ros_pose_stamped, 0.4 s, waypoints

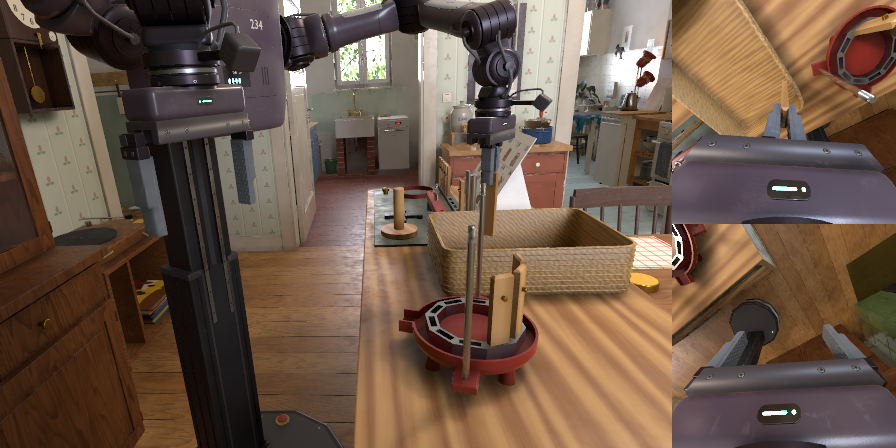R 392 -351 337, 0 0 -100, 0 -100 0, 110. L 548 222 258, 0 0 -100, -20 -98 0, 9. Base. Camera 744 -627 447, -53 79 -31, 84 54 -6
right_pose: {position: {x: 0.3922, y: -0.3510, z: 0.3368}, orientation: {x: 1.000, y: 0.000, z: -0.001, w: 0.000}}
right_gripper: {position: 0.1100}
left_pose: {position: {x: 0.5479, y: 0.2221, z: 0.2579}, orientation: {x: 0.995, y: -0.101, z: -0.001, w: 0.001}}
left_gripper: {position: 0.0088}
base: {forward: 0.0000, left: 0.0000, turn_left: 0.000}

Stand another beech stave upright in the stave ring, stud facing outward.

right_pose: {position: {x: 0.3928, y: -0.3512, z: 0.3366}, orientation: {x: 1.000, y: 0.000, z: -0.001, w: 0.001}}
left_pose: {position: {x: 0.6063, y: 0.1409, z: 0.2481}, orientation: {x: 0.985, y: -0.170, z: 0.001, w: 0.001}}
left_gripper: {position: 0.0000}
base: {forward: 0.0000, left: 0.0001, turn_left: 0.000}
